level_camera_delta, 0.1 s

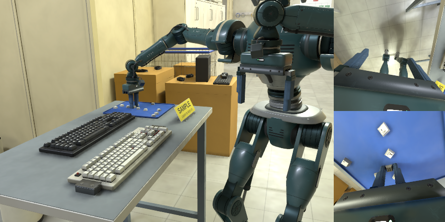R -184 403 1528, 0 100 0, -62 0 -79, 23. L 233 191 725, 0 100 0, -72 0 70, 110. Base. Camera 419, -1 28 96, 100 3 0

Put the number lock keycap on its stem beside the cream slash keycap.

R500500501500500500491 L500500500 B500500500
